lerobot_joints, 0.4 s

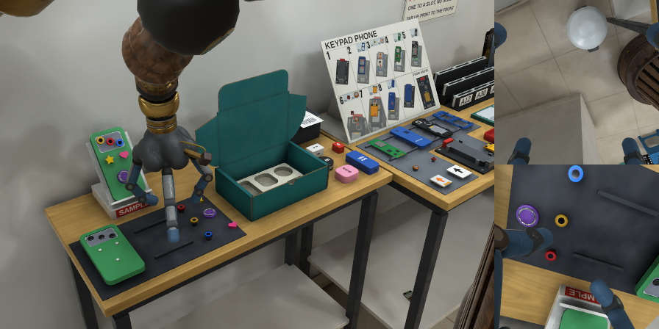R joints -55 60 121 86 121 60 93, 593 -189 918, 0 -3 -100, 77 64 -2, 68, tips 0 -50 179, 146 0 157, 0 37 168, -146 0 157. L joints 43 53 -80 85 52 -95 127, 730 242 1122, 0 0 -100, 0 -100 0, 195, tips 0 110 179, 110 0 179, 0 -110 179, -110 0 179. Torso joints 685. Camera 3 489 1552, 43 -73 -52, -86 -50 0
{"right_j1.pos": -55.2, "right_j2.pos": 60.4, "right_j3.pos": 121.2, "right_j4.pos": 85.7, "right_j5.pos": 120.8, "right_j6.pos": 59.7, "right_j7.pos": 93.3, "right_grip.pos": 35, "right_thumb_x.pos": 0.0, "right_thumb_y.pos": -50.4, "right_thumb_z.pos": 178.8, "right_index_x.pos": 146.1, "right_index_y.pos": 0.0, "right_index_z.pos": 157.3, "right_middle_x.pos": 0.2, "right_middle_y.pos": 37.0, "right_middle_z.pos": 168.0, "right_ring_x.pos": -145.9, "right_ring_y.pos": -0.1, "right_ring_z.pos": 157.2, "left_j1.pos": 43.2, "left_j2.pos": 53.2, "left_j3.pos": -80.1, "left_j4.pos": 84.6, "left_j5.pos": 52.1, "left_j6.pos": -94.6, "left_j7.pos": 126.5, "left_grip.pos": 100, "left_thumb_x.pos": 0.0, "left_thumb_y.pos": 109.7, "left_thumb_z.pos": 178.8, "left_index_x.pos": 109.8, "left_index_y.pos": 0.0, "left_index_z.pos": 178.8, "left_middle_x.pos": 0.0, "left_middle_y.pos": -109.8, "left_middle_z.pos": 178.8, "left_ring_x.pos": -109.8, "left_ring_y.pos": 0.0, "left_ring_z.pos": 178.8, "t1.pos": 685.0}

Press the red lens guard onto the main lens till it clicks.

{"right_j1.pos": -53.7, "right_j2.pos": 58.5, "right_j3.pos": 120.2, "right_j4.pos": 83.9, "right_j5.pos": 121.7, "right_j6.pos": 59.5, "right_j7.pos": 88.9, "right_grip.pos": 21, "right_thumb_x.pos": 0.0, "right_thumb_y.pos": -30.3, "right_thumb_z.pos": 163.1, "right_index_x.pos": 145.6, "right_index_y.pos": 0.0, "right_index_z.pos": 157.9, "right_middle_x.pos": 0.2, "right_middle_y.pos": 26.4, "right_middle_z.pos": 163.3, "right_ring_x.pos": -146.0, "right_ring_y.pos": -0.1, "right_ring_z.pos": 157.1, "left_j1.pos": 43.2, "left_j2.pos": 53.2, "left_j3.pos": -80.1, "left_j4.pos": 84.6, "left_j5.pos": 52.2, "left_j6.pos": -94.6, "left_j7.pos": 126.5, "left_grip.pos": 100, "left_thumb_x.pos": 0.0, "left_thumb_y.pos": 109.7, "left_thumb_z.pos": 178.8, "left_index_x.pos": 109.8, "left_index_y.pos": 0.0, "left_index_z.pos": 178.8, "left_middle_x.pos": 0.0, "left_middle_y.pos": -109.8, "left_middle_z.pos": 178.8, "left_ring_x.pos": -109.8, "left_ring_y.pos": 0.0, "left_ring_z.pos": 178.8, "t1.pos": 685.0}
